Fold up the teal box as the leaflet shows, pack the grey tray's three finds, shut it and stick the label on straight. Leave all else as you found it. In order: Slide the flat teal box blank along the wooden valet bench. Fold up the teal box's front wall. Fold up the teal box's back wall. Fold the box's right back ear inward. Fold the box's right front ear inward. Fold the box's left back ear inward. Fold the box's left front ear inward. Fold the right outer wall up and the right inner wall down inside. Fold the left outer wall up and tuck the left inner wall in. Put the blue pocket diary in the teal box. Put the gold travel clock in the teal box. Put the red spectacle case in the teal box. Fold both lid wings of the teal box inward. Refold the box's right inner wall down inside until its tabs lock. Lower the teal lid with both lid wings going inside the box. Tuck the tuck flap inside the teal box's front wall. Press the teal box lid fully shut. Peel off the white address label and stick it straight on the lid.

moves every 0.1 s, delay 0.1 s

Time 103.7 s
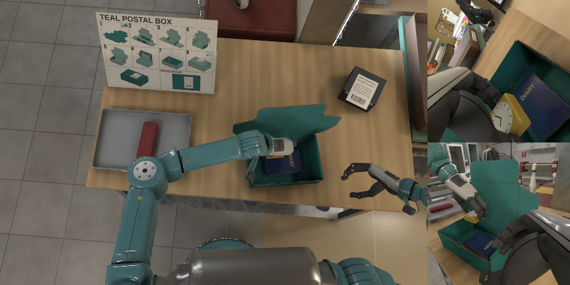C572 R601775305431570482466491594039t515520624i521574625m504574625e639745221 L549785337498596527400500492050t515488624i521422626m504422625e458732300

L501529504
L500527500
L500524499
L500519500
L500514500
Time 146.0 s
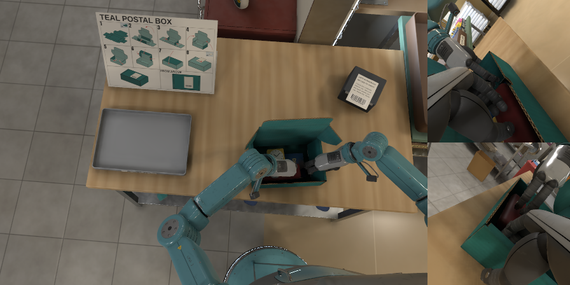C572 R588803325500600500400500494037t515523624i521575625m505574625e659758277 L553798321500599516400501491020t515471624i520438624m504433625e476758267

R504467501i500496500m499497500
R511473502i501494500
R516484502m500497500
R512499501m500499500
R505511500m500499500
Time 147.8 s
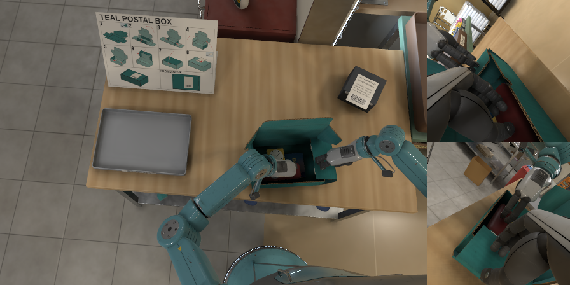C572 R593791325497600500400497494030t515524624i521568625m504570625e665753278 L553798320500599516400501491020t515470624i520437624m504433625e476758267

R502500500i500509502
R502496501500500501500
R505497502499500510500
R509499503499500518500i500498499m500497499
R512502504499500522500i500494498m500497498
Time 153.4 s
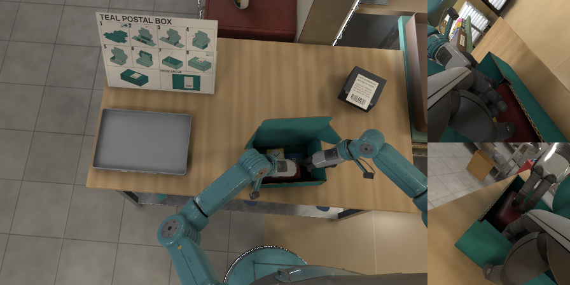C572 R587806327500600500400500494017t516532623i521564624m504566624e657757279 L553798321500599516400501491020t515471624i520438624m504433625e476758267

R499497500t503524490i500487495m500493498
R498496500i500491497
R498495500t502522491i500490497m500496500
Rt502523490i499488496m500495499
R498494501i500486495m500494498
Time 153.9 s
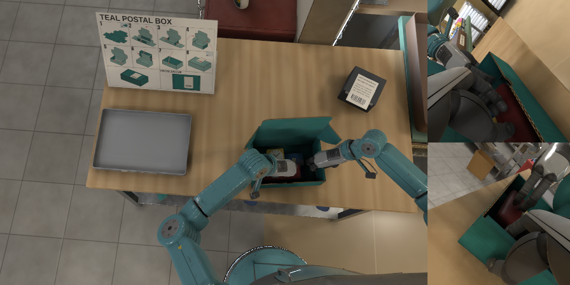C572 R588806327500600500400500494004t516539622i520558623m504559623e658757278 L553798321500599516400501491021t515471624i520438624m504433625e476758267

Rt503524489i500485494m501493497
R498495501m501492497
Rt503525489i499485494
hold
hold
L502489497501502501500
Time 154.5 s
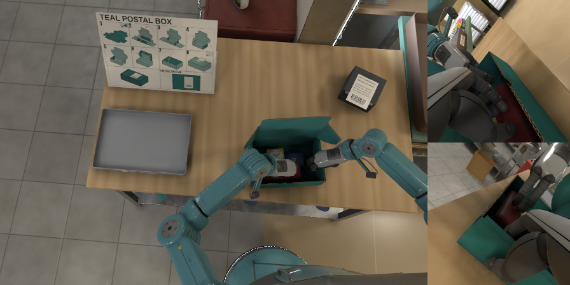C572 R588805327500600500400500494004t516539623i522557624m505558623e659757279 L553798321500599516400501491021t515472624i520438624m504433625e476758267

R499498500 L507473494503505502500
R500500500 L520468489505507502500t500501500
Rt502525488i498485494m500491496 L531477484506508502500
R500502500 L539487484506508502500
R500502500 L542494486505507502500
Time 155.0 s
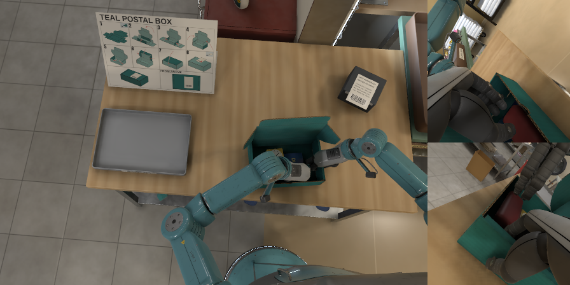C572 R588805327500600500400500494003t516539623i521558624m505558623e658757279 L564786315499597524400498503024t515473624i521434625m504433625e481755272

L544499493503505501500
R500501500 L543503500502503501500
L533506507501501500500
R500501500 L520507511
L508505508
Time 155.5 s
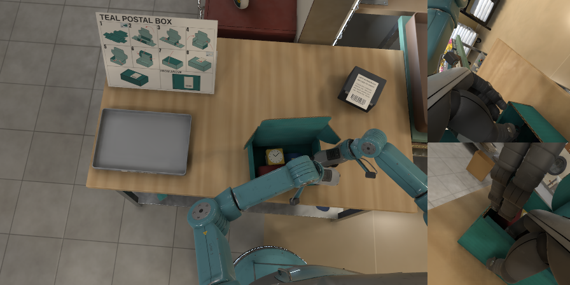C572 R588805327500600500400500494003t516539623i520558624m505558623e658757279 L583788316498596527400496508024t515473624i521434625m504433625e497755277

Ri500486494m500490495 L502502503
hold
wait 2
L500500500
R500499499
hold
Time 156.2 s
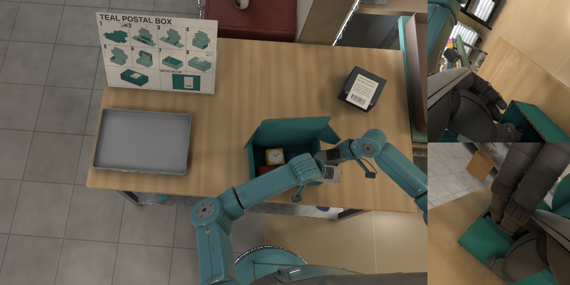C572 R588806327500600500400500494003t516539623i521558624m504558623e658757278 L584788316499596528400496508024t515473624i521434625m504433625e498755278

hold
Rt502524488m501489494
hold
L500501500
R500500500 L499504500
R500501500 L499507500
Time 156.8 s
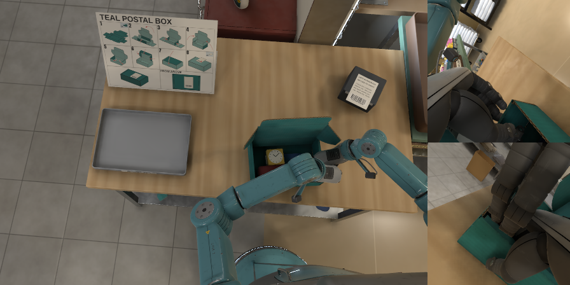C572 R588805327500600500400500494003t516539623i521558624m505558623e658757278 L583789316499596528400496508024t515473624i521434625m504433625e498756277

L499508500
R500501500i499487495m499489494 L499509500i501499500
R500502500 L499512500
L498514500i501497501
L497515500i501495501
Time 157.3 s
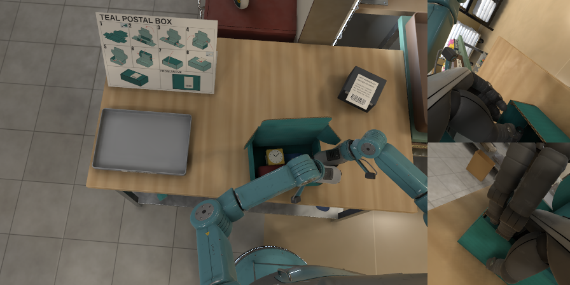C572 R588806327500600500400500494003t515539623i521558624m504558623e658757278 L584790316501596528400498508023t515473624i520437624m504433625e498757277

R500502501 Li501494502
Li502492503
Li502491503
hold
Rt502524489m501488493 Li502490503
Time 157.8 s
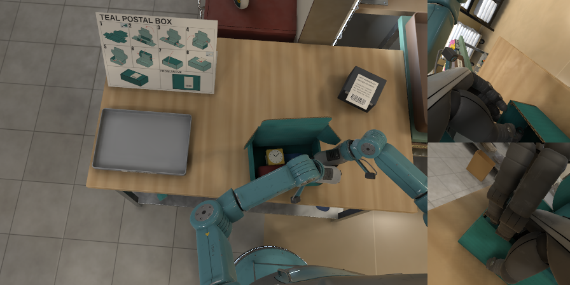C572 R588806327500600500400500494003t515539623i521558624m504558623e658757278 L584790316501596528400499508023t515473624i521437624m504433625e497757276

Rt502518493i500490497m501491495 Li502489504
Rt500506498i500497499m500497499 Li502488504
R500501501t500499500i500501500m500501500 Li502487504
Rm500501500 Li502487503
Rt500499500i500502500m500501500 Li502486503
Ri500501500m500501500
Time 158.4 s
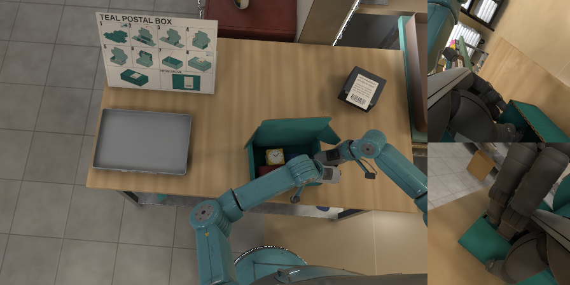C572 R588806327500600500400500494008t515537623i521559624m504559623e658757278 L584790316501596528400499508023t515473624i521436625m504433625e497757276

Li502485503
R500500501 Li503485503
Rt500501499 Li503484503
R501499501
Li503484502
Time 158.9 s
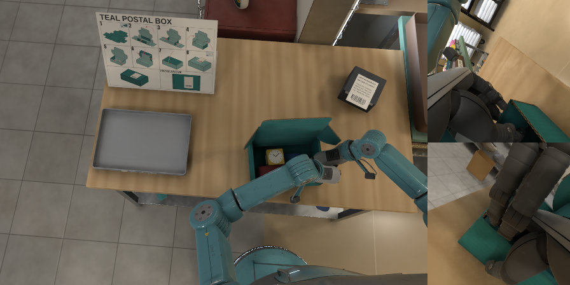C572 R588806327500600500400500494009t515536623i521560624m504560623e658757278 L584790316501596528400499508024t515473624i521435626m504433625e497757276

hold
Rt500502499
Li502484502
hold
R500500501t500496502i500502501m501503502
Rt500500501i500499500m501501501
R500500502t501503499i500497499 Li502484502
Rt500497501i500501500m500500501
hold
Rt500494502
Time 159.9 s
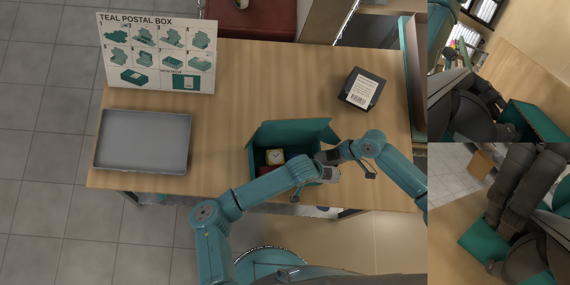C572 R588805327500600500400500494010t515536623i521560624m504562625e658757278 L584790316501596528400499508025t515473624i521433625m504433625e497757276

Rt500497501
Rt500499500
L499510499t500507500i503478501m500494500
L498501496t500512500i503471500m500488500
L496491494499499502500i502474499
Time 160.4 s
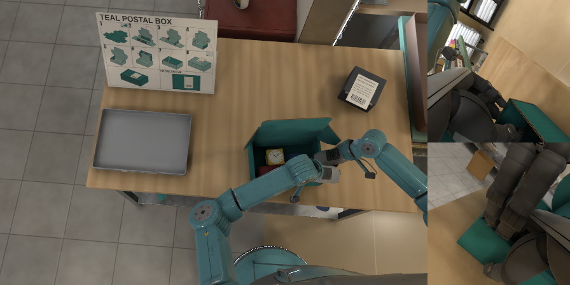C572 R588805327500600500400500494016t515531624i521562625m504562626e658757278 L583791316500596527400498508035t515476624i522421627m504431625e497757276

L492475494498498500500i499500499
L479474496494496497500i498512500
R500501500 L461479500489491493500i498514500
L449485502485488490500
L445488502484486488500i499504500
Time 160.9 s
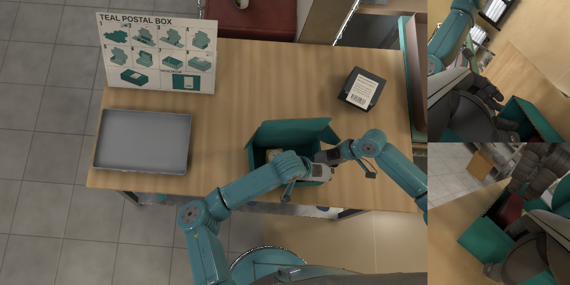C572 R588806327500600500400500494016t515531624i521562625m504562626e658757278 L571781314504599517400504498050t515485624i522419625m504421625e489755276

L446489502483485488500
L449491503482485488500
L452493503482485488500
L454495503482485488500
L455495502482486488500
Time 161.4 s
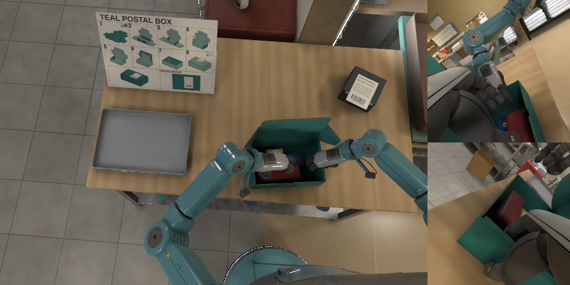C572 R588806327500600500400500494016t515531624i521562625m504562626e658757278 L545775314525596489408521467049t515485624i521421626m504421625e468756263

L455495502482486488500
L454496502482485488500
L454496502482485488500
L456496504482485487500
L459496507482485487500
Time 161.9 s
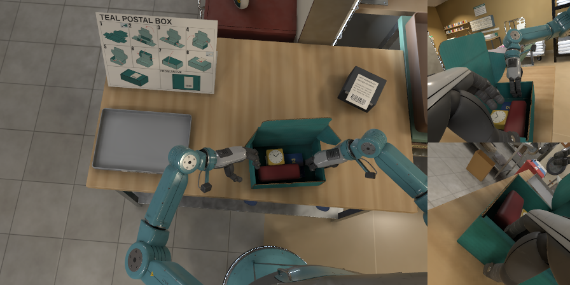C572 R588806327500600500400500494016t515531624i521562625m504562626e658757278 L520772315554578469429524434049t515485624i521421626m504421625e455755249

L466496517482486488500
L477495532483487489500
L491495545486488491500
L502496552488490492500
L515497550491492494500
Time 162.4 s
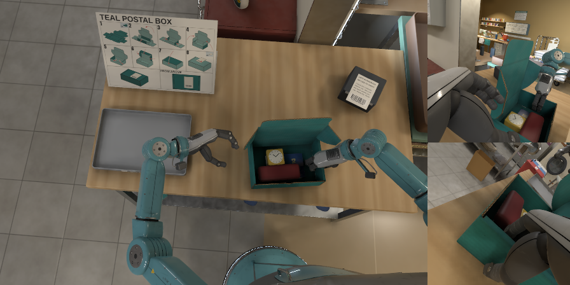C572 R588806327500600500400500494016t515531624i521562625m504562626e658757278 L511768333576555465450514415049t515485624i521421626m504421625e460753259

L529498543494495497500
L529499529497497499500
L517499514
hold
L500500500
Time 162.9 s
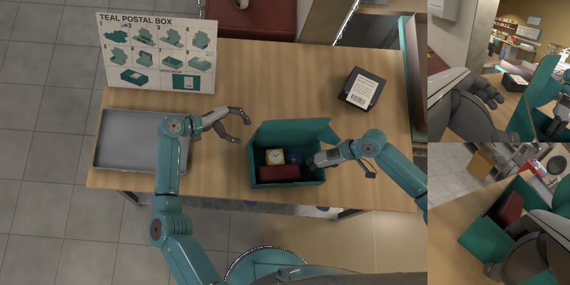C572 R588806327500600500400500494016t515531624i521562625m504562626e658757278 L520767345579550465455510411049t515485624i521421626m504421625e471750270

hold
R500489499499501501500t500494500i500506500m500506499
R501468496496504502500t500489500i500511500m500511499e510488504
R504453494493507504500t500484500i500516500m500515500
R508450493490509506500t500487500m500513500
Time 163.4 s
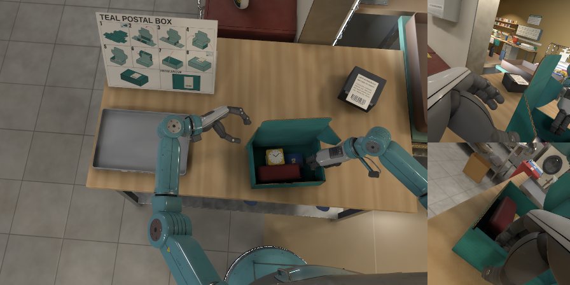C572 R588797326498600497400498498030t515524624i521570625m504569625e660755279 L520767345579551466455510411049t515485624i521421626m504421625e470750270

R515458494488511508500
R523470497486513509500i500503500
R529481498484515510500m500501500
R531485499483516510500
R530486501483516510500
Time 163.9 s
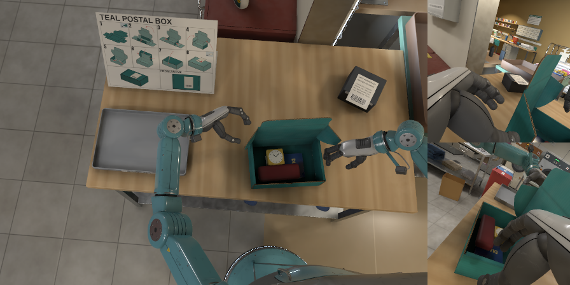C572 R599778323476593473405484527051t515514624i521580625m504580625e673750273 L520767345579551466455510411049t515485624i521421626m504421625e470750270

R527488504483516510500
R522489509483516511500
R516490515483516511500
R508491522483516510500
R500492529484516510500
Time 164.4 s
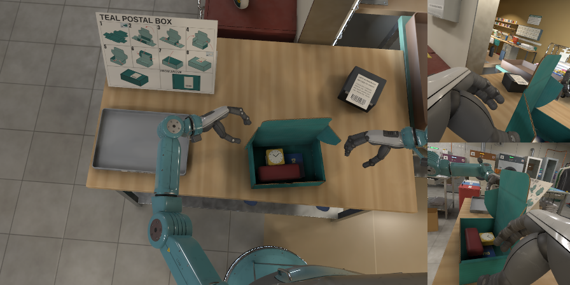C572 R609772327452577459419479556051t515514624i521580625m504580625e677749269 L520767345579551466455510411049t515485624i521421626m504421625e470750270

R494492536484516510500
R491493540484516510500
R482495537486514508500
R470496531489511506500
R470497521493508504500
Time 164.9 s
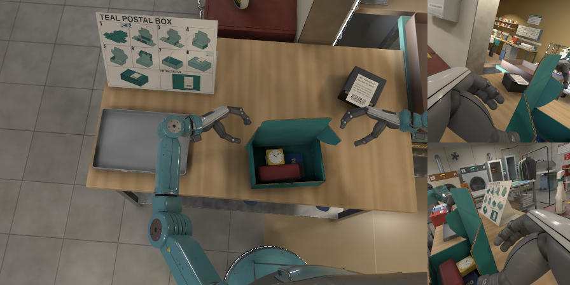C572 R600767347428553456442488581051t515514624i521580625m504580625e665750280 L521767345579551466455510411049t515485624i521421626m504421625e470750270

R483499510
hold
hold
hold
hold
hold
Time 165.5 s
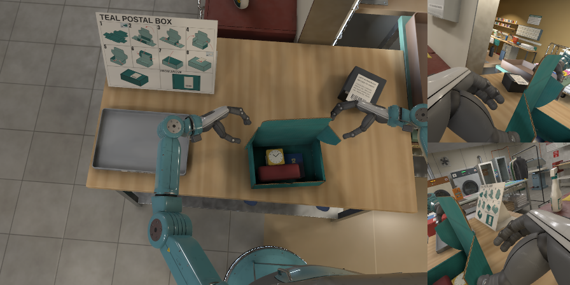C572 R596767349425551458445489583051t515514624i521580625m504580625e662751281 L520767345579551466455510411049t515485624i521421626m504421625e470750270

R500500499
hold
hold
hold
R489500496e501500499 L512500497
R477500492e500503498 L524500494
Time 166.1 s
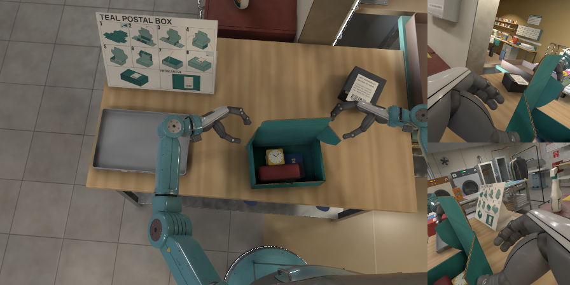C572 R595767349425551458445489583051t515514624i521580625m504580625e662751281 L521767345579551466455510411049t515485624i521421626m504421625e470750270

R471500490499500500500 L530501493
R472501491500500500500 L529501493502499500500e501509494
R479503486506500501500 L524503489507499500500
R487506480513500501500 L516506481513500500500
R495508474519500501500 L509509475518500501500
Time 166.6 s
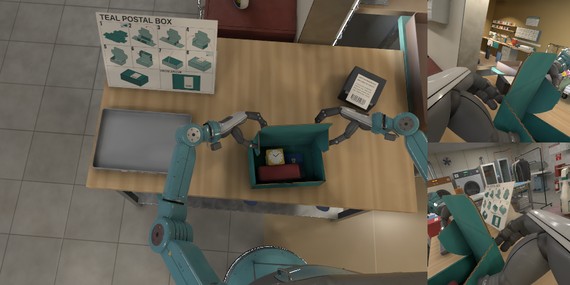C572 R583768343425553460445484582052t515513624i521580625m504580625e661754279 L534768341579553469455516412050t515486624i521421626m504421625e471755266

R499510474521500502500t501502500 L505510474520500501500
R500508483514500502500 L502508483514500501500t500499501
R500504493
R500501500500500500500
L501501500
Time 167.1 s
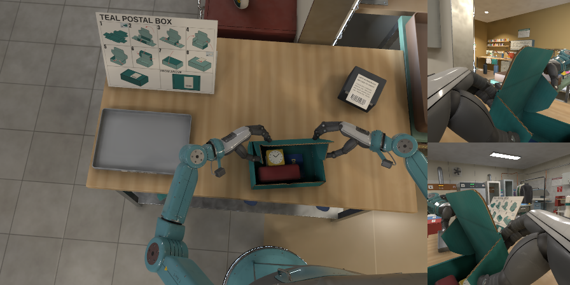C572 R582771335424560474446465576051t515514624i521580625m504580625e667760268 L536772333578560482455535418049t515486625i521421626m504421625e467762255

hold
R500502498501500500500 L501502498502500500500
R500507491508500500500 L501507491508500500500
R501513483515500501500 L502513483515500500500t501499499
R501518479519500502500i501499500 L502518479519500501500
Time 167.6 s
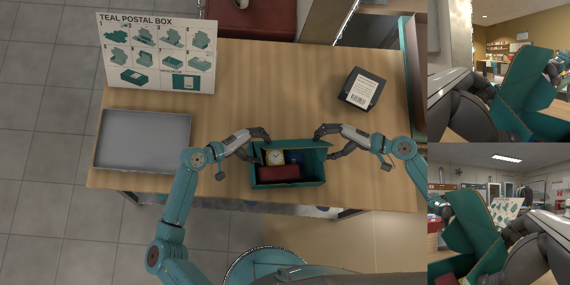C572 R582773333424561478446459573051t516514624i521580625m504580625e667761267 L536773331578561487455541421049t515485625i521421626m504421625e467764253

R502519481519500502500 L500519481519500501500
R508512489512500501500 L493512489512500501500i501502500
R515502499505501499500 L486505496
R521486512501506494500i499498500 L488501500
R521473520501512489500 L495500500i500503499
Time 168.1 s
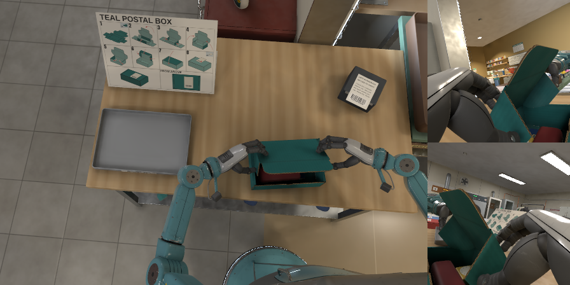C572 R587778328424565493447444564051t515514624i522580625m504580625e669767255 L533779325577564501454556431049t515485624i522420626m504421625e467770241

R513467517501515486500t500499500i499500500
R503467508501516485500 Lt500501500i499503499
R493469500502516485500 Li499503500
R484472495502516485500
R479475493502517486500
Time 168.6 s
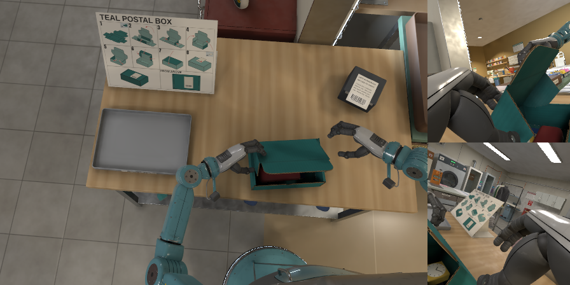C572 R590763334444582512452456576051t515514624i521579625m504580625e681752261 L532779325577564500454556431049t516485624i521421625m504421625e467769241

R469478492503518486500 Li500503500
R459482491503517486500
R451487490502514488500 L500501500
R449493489501512490500 Li500503500
R449496489501511491500
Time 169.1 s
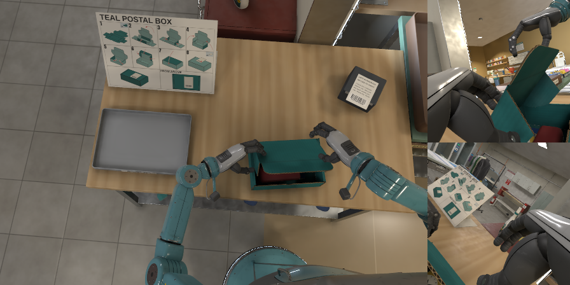C572 R571754330470591528465463586051t515514624i521579625m504580625e658758277 L532779325577564500454556431049t516485624i521421625m504421625e467769241

R449496488501510491500
R450499486501509491500
R454501485501508491500
R471502489501505494500
R489501495
